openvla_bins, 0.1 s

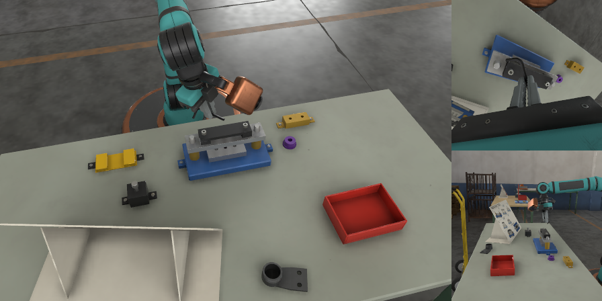R -42 -101 949, 23 53 82, 59 -75 31, 5. Base. Camera 810, -3 -67 -74

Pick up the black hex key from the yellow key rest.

127 131 126 133 141 129 0 128 128 128
